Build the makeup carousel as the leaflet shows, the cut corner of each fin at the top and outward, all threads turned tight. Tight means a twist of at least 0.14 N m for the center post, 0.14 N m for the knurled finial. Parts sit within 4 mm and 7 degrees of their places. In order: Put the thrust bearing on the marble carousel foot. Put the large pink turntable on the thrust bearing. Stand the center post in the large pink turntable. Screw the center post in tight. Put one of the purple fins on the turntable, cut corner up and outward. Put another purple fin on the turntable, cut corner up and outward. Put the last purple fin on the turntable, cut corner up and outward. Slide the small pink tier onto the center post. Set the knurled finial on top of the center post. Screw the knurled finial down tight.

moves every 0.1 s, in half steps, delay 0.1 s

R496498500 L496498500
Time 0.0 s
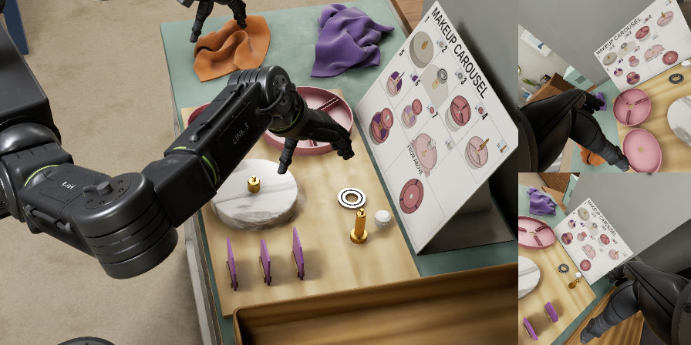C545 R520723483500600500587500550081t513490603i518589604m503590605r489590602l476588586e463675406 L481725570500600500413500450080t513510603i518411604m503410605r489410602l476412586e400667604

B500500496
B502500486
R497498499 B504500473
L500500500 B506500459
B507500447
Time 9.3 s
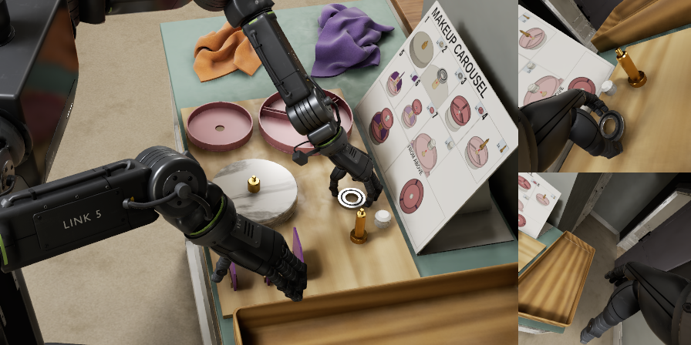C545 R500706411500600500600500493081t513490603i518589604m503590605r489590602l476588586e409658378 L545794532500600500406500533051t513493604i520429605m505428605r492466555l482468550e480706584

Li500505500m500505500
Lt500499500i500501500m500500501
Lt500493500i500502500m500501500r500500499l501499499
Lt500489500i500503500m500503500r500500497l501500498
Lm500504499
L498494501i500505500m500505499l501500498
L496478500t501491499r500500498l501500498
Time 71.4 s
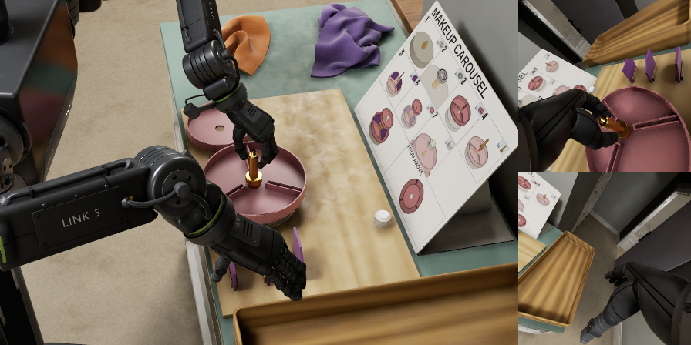C545 R500706411500600500600500493081t513490603i518589604m503590605r489590602l476588586e409657378 L497770532498600500403498524024t513479605i519442605m505442605r491466556l482467550e459704610

L497498495499416498500e588450418
Re501498502 L496500493500420500500e608380383
L498498501503404501500e614332330
L502496511507382500500e594340305
L503494512509366499500e563376308
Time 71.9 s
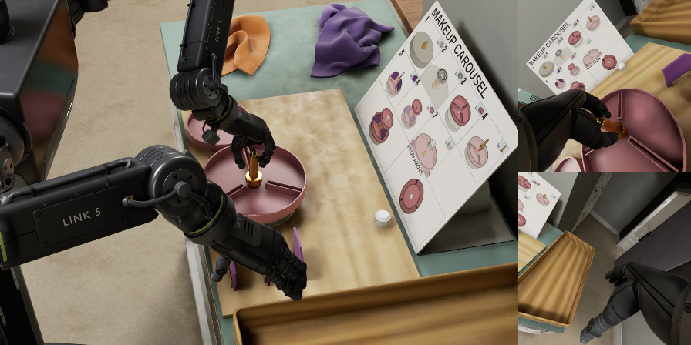C545 R500706411499600500600500493081t513490603i518589604m503590605r489590602l476588586e409657378 L497770531498600497410497456024t513479605i519442605m505442606r491466556l482467550e480683584

L503492508507368500500t500496500i500502500m500503500e533414336
L499494503504406500500t500494500i500505500m500506500e513446387
L499494503503450498500e503466434
Lt500494500i500505500m500506500e500480462
L498498504t500499500i500505500m500506500
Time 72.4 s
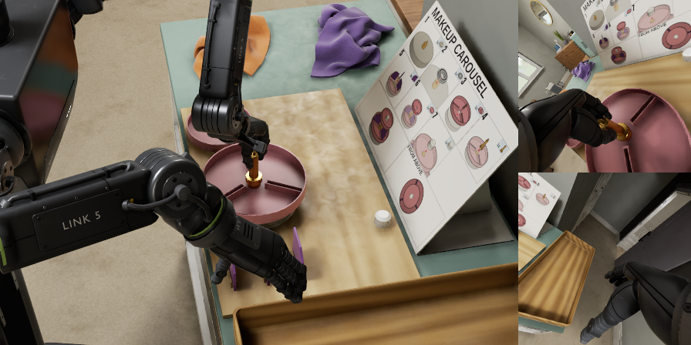C545 R500706411500600500600500493081t513490603i518589604m503590605r489590602l476588586e409657378 L497769532500600500453500412015t513475605i519447605m505448606r491466556l482467550e484670561

Lt500499499i500505500m500506500e499490484
L498500501501500502500m500501499
L498500501t501487497i500503499m500504498r500500499
L497500502498508501500t502479494i499506497m500507496r500500497l500500498
L497500502498546501500t502474491i498509496m499510495l501500498
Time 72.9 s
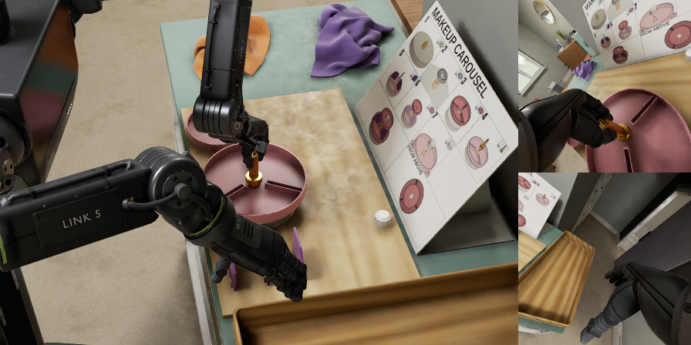C545 R500706411500600500600500493081t513490603i518589604m503590605r489590602l476588586e409657378 L497769532500600500453500412011t513474605i520449606m505450606r491466555l482467550e483669559

L499498503500590500500t502476491i498510496m499511495e490488540
L499498503500622500500r500500498l501499498e484504586
L498498504499636498500r500500498e472528634
L498498504497638499500r500500498l500500498e452548670
L497498502497638499500e430556677
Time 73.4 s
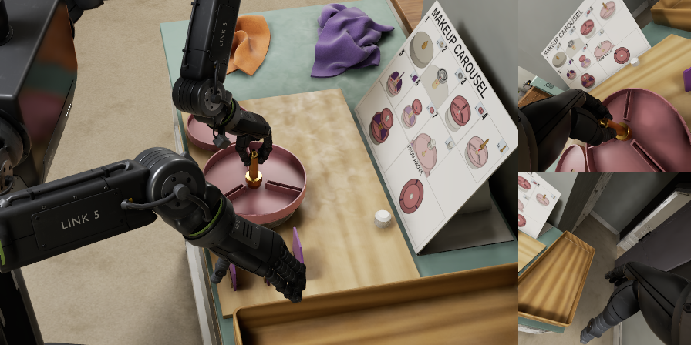C545 R500706411500600500600500493081t513490603i518589604m503590605r489590602l476588586e409657378 L497770532499600500403499476010t514473605i520449605m505451605r492466551l482466546e479671579

L498498501499638498500t500477491r500500498l500500498e416554663
L497498502498638497500e411546635
L497498502498624497500e427532594
L497498502497608499500t500478491i498511496r500499498l500499498e449520558
L497498502497594499500e472510530
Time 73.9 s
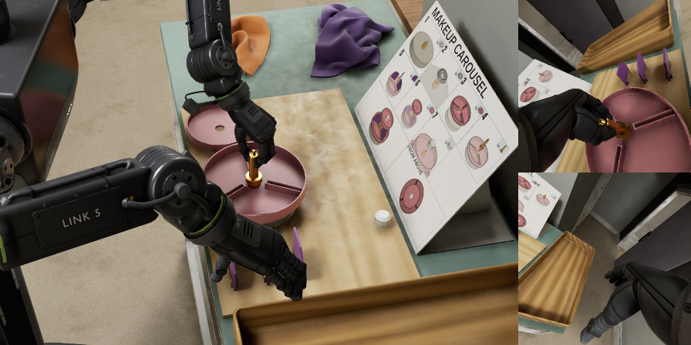C545 R500706411500600500600500493081t513490603i518589604m503590605r489590602l476588586e409657378 L497770532499600502425498566010t514471605i520448605m505450606r492466549l482466544e464680605

L497498502497582499500e487504513
L497498502497570499500t499480492i498513495m500512494r500499499e500498500
L498498501497562499500e505508497
L498498501497558499500
L497498499497566499500e493566519
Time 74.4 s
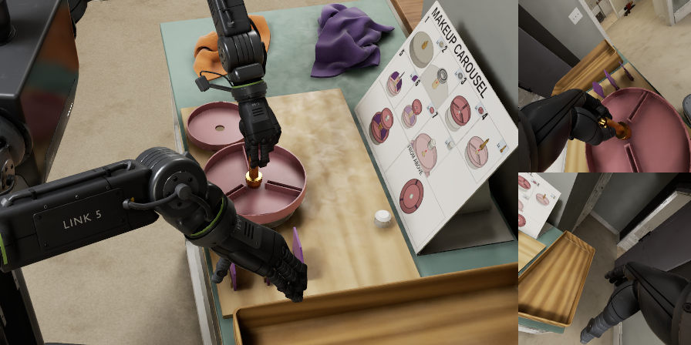C545 R500706411500600500600500493081t513490603i518589604m503590605r489590602l476588586e409657378 L497770532500600501469499595010t514471605i519448605m504450606r492465547l482465543e462681606

L498498501498590501500
L497498502498616501500
L497498502497632502500
L497498502497638502500
L497498502498638501500e573512418
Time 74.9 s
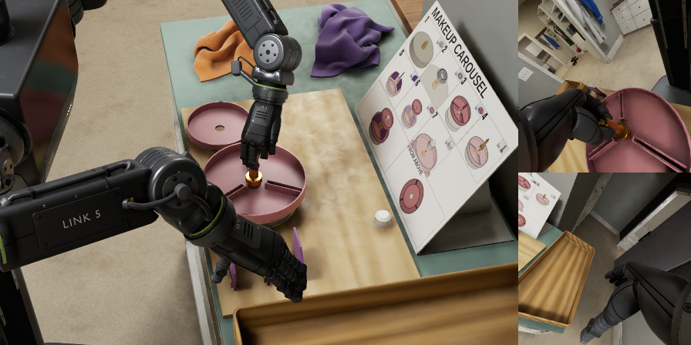C545 R500706411500600500600500493081t513490603i518589604m503590605r489590602l476588586e409657378 L497770532500600501550499587010t513471605i519448605m504450606r492465547l482465543e468695602

L496498500498638501500e572490404
L496498500500638500500e573466387
L497496502500624500500e558452394
L498496504500582500500
L498496504502540499500i499511496r500499499
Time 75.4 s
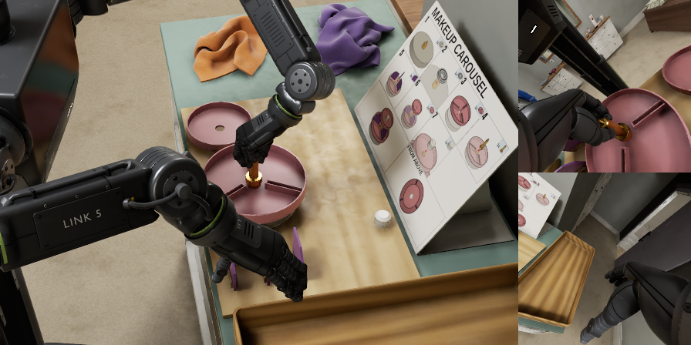C545 R500706411500600500600500493081t513490603i518589604m503590605r489590602l476588586e409657378 L497770532500600500599501511010t512472605i519449605m504451606r492465547l482465543e481690582

hold
hold
hold
L498496504500498500500t500486496i499507498m500508497
Lt500497499i500502499m500502499
Lt500501500i500499500m500499500
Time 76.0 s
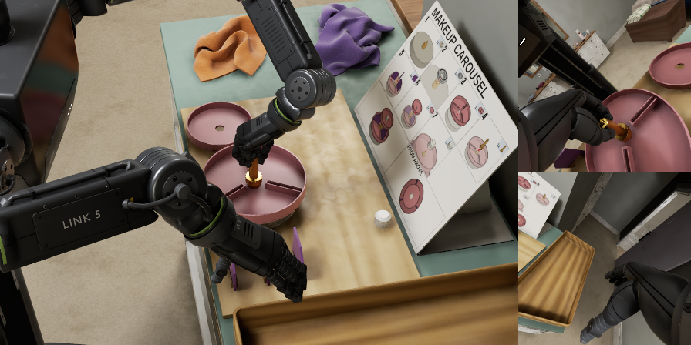C545 R500706411500600500600500493081t513490603i518589604m503590605r489590602l476588586e409657378 L497770532500600500600500505011t512474605i520449605m504450606r492464547l482465543e482689580

L498498504t500501500i500498500m500498500
Lt500501500i500498500m500498500
L497500502500492500500t500502500i500497500m500498500
L497502502500456500500t501506499i500494500m500493499r500500501l500500501e489500524
L497502502500414500500t501505499i500496500r500503503l501502502
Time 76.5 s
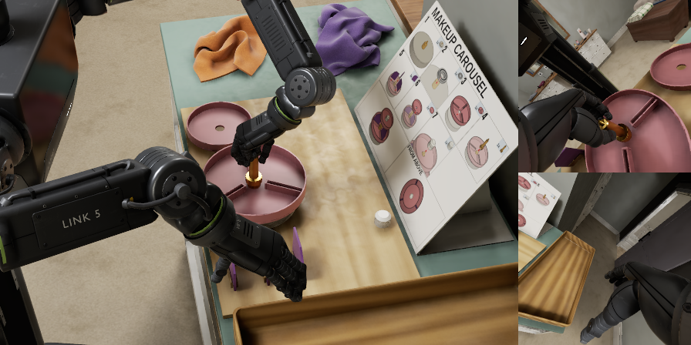C545 R500706411500600500600500493081t513490603i518589604m503590605r489590602l476588586e409657378 L497770532500600500599500513018t512477605i520445605m504446606r492464547l482465543e481689582

L497500502500382500500t501503499i500497500m501496499r500501504l500501504
L498498504499370498500r500503504l500501503e437524602
L498496504499368498500t500499500r500500505
L499498503499368498500l500500501
L498498501497368499500l500500501e430504576
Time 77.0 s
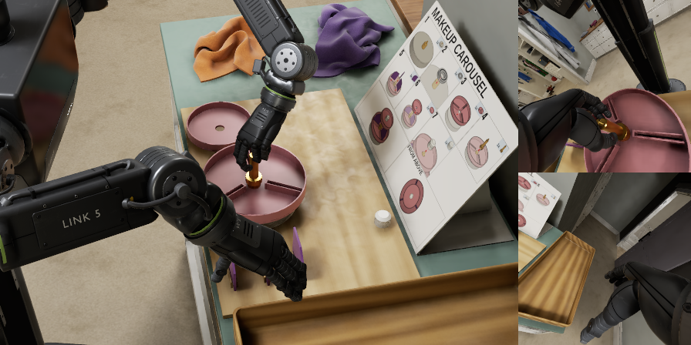C545 R500705411500600500600500493081t513490603i518589604m503590605r489590602l476588586e409657378 L497770533500600502540498592024t513479604i520443605m505442605r492466554l482467547e469691601

L498498501497368499500r500500502l500500501e430508568
L497496499497378499500l500500501e438508556
L496496498497388499500l500500501e450518544
Re503500501 L495496496497394499500l501500502e455540533
L498496497496392498500
